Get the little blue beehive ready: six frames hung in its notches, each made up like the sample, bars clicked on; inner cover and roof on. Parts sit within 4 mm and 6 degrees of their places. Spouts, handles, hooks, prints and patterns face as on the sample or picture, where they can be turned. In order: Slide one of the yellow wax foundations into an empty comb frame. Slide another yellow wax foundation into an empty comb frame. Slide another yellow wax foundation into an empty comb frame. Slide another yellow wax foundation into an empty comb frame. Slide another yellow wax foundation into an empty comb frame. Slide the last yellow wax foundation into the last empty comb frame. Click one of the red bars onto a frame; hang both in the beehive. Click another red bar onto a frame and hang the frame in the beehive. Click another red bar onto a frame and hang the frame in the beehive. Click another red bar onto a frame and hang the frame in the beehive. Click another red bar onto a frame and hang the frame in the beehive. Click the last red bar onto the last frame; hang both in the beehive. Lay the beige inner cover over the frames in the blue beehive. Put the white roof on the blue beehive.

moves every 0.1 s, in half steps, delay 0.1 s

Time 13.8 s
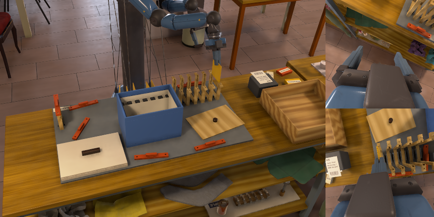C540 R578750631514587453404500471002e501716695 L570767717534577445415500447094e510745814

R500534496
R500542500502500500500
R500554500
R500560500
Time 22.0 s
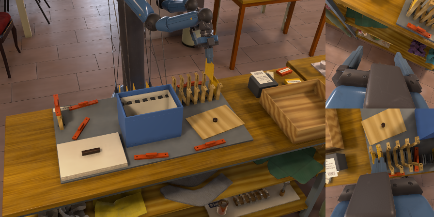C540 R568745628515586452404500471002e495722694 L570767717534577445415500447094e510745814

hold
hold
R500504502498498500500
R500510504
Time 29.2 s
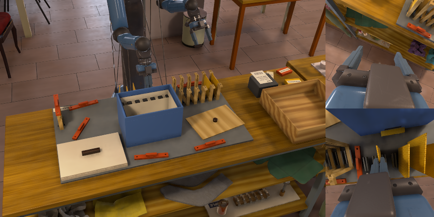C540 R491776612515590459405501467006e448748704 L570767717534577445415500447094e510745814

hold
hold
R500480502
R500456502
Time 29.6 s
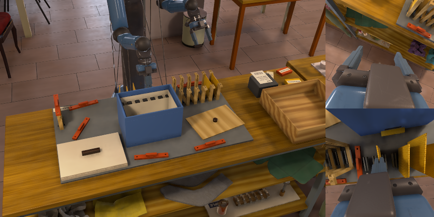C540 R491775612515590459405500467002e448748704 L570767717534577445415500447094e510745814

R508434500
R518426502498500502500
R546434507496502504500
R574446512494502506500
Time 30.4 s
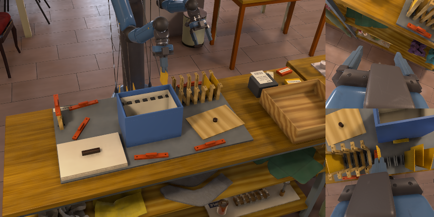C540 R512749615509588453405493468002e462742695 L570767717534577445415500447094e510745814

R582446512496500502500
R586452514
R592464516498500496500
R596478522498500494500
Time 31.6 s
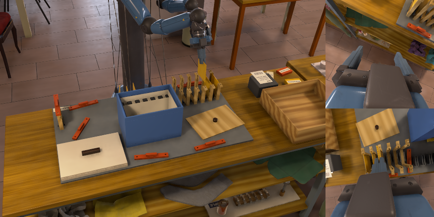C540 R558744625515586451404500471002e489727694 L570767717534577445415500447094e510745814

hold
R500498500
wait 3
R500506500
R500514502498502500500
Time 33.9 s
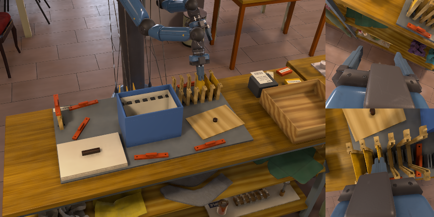C540 R558770624513589456404500472002e485730694 L570767717534577445415500447094e510745814

R500510502
hold
hold
R500500500
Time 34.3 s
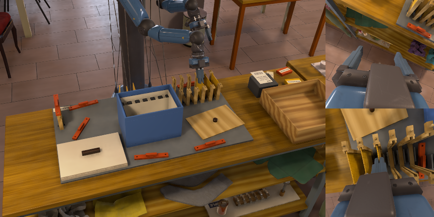C540 R558774624513589456404500472002e485731695 L570767717534577445415500447094e510745814

R500500500500500500512
hold
hold
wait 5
R500478500
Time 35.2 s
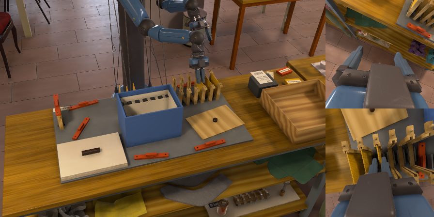C540 R558774624513589456404500472014e485731695 L570767717534577445415500447094e510745814

R496454498500500500503
R486436496
R468432493
R436454489498500500500
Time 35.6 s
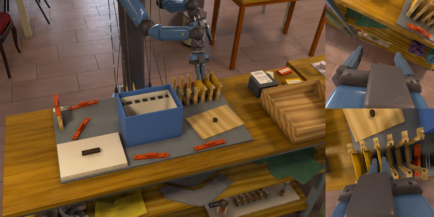C540 R557765624513589456404500472014e485730694 L570767717534577445415500447094e510745814

R406484484496502500500
R394500480496502500500
R394502480496502500500
R396502480496504500500
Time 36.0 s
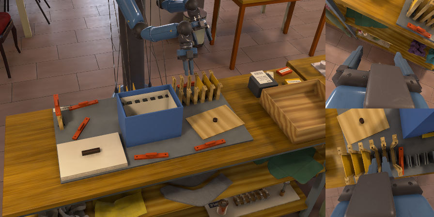C540 R539759620513588454404500472017e475737695 L570767717534577445415500447094e510745814

R396500482496504500500
R396500482496502500500
R396500480496502500500
R396502480496502498500
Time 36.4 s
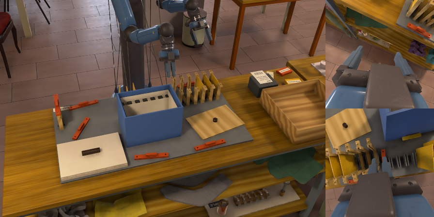C540 R515759616513586451403500474017e461744699 L570767717534577445415500447094e510745814

R394502482494502498500
R396500482494504500500
R398500480496504500500
R398502482496502500500
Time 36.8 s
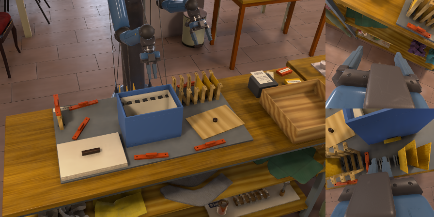C540 R492759612513584448403500476017e450748704 L570767717534577445415500447094e510745814

R404508484496502500500
R436524489
R472538495
R492526498
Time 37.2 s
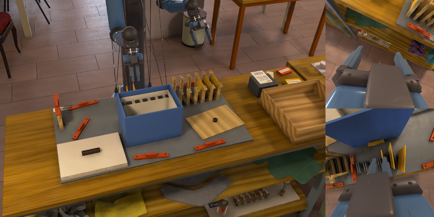C540 R473762608513583446403501477017e443750708 L570767717534577445415500447094e510745814

R500508500
hold
hold
hold
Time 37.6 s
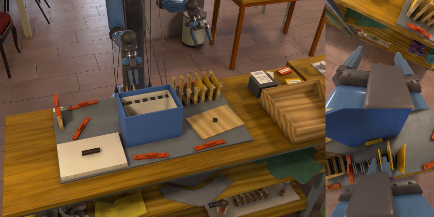C540 R472765608513583446403500477017e442750709 L570767717534577445415500447094e510745814

R502512500498500500500
R504524498
R502530498498500500500
R500530500
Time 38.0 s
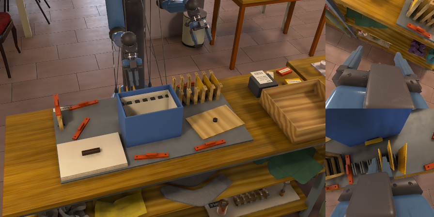C540 R472768608513583445403500477017e442750710 L570767717534577445415500447094e510745814

R500530502
R500526500500500500497
R500516500
hold
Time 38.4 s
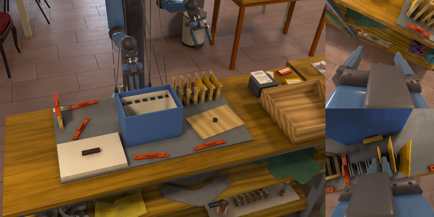C540 R473775608513582445403500477017e441751713 L570767717534577445415500447094e510745814

R500500500
R500500500500500500497
hold
R500498500500500500497
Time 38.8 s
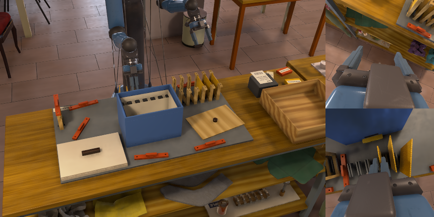C540 R473775608513582445403500477011e441751713 L570767717534577445415500447094e510745814

hold
R500498500500500500497
hold
hold
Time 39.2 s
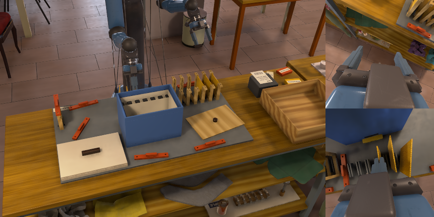C540 R473775608513582445403500477002e441751713 L570767717534577445415500447094e510745814

R500478500
R500452500
R506430500500500500506
R518420504
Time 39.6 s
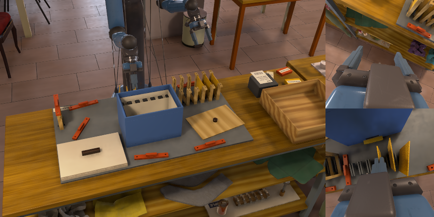C540 R473770608513582445403500477002e442750711 L570767717534577445415500447094e510745814

R548430509500500498500
R578448514
R596462518498498500500
R602468518
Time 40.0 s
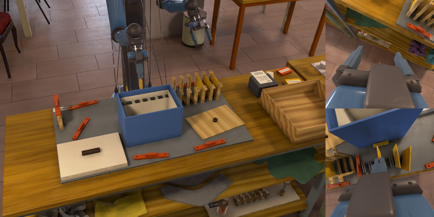C540 R482755610514582445403501477002e447749705 L570767717534577445415500447094e510745814

R600468518496496498500
R596462520496496498500
R594456520496496500500
R594454518496496500500
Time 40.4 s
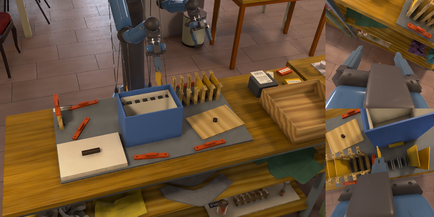C540 R504748614515581443403500475002e457746701 L570767717534577445415500447094e510745814

R596460516496496500500
R600470516496496500500
R602482516496496498500
R600492516
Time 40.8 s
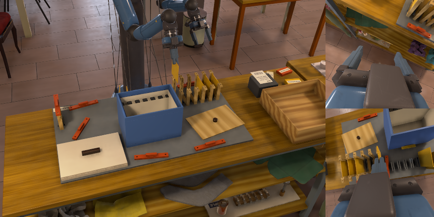C540 R526739618516579441404499473002e470740697 L570767717534577445415500447094e510745814

R590508514498498498500
R572522512
R540528507
R512526502
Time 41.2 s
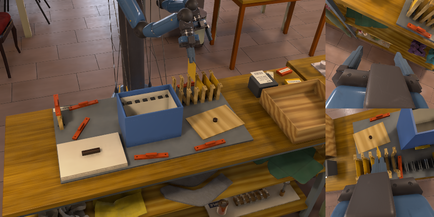C540 R546741621517578440404499472002e479735697 L570767717534577445415500447094e510745814

R500516500
hold
R498500500
hold
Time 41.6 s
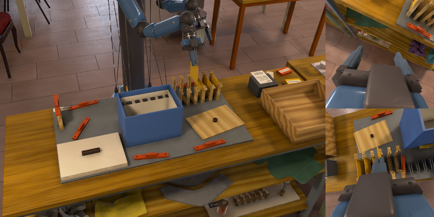C540 R548744621518578440404500471002e479736698 L570767717534577445415500447094e510745814

hold
hold
hold
R498506502498500500500
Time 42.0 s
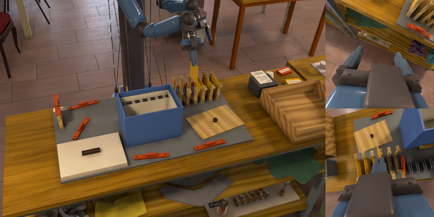C540 R548744621518578440404500471002e479736698 L570767717534577445415500447094e510745814

R498512504
R500514504
R500512504
R500508504
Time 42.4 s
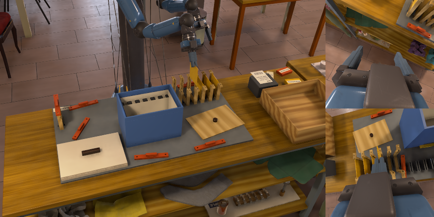C540 R547747622518577439404499471002e478737699 L570767717534577445415500447094e510745814

R500504504
R500506500504500500500
R500510494510500502500
R502518492510500502500
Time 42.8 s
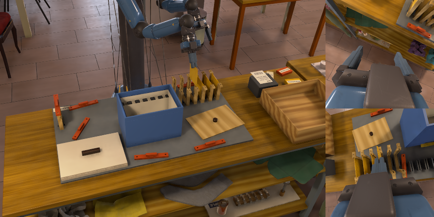C540 R547749622518579441404500471002e478737699 L570767717534577445415500447094e510745814

R502524492508500502500
R500534494
R500542498
R500554502
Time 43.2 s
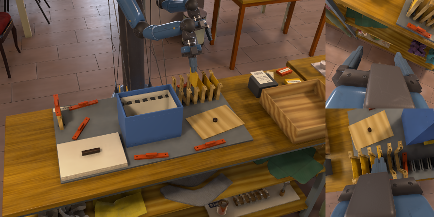C540 R548755620516582445404500471002e478736697 L570767717534577445415500447094e510745814

R500560502
R500560500
R500554500
R500540500
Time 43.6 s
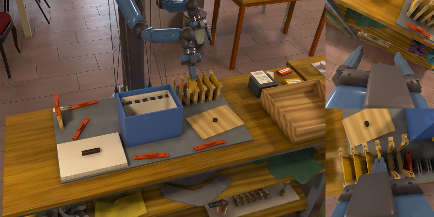C540 R548768620516582445404500471002e476738699 L570767717534577445415500447094e510745814

R500522500
R500510500
hold
hold
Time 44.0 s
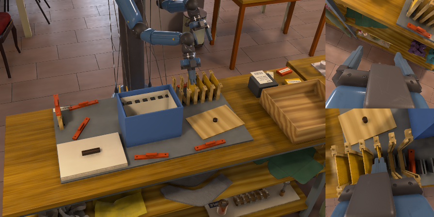C540 R548773620517581444404500471002e475739700 L570767717534577445415500447094e510745814

hold
hold
R500498500502500500512
hold
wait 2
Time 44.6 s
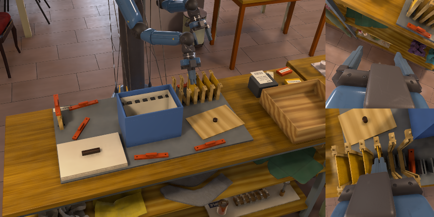C540 R548773620517582445404500471009e475739700 L570767717534577445415500447094e510745814

hold
hold
R500478502
R496454500
R486436498500500500503
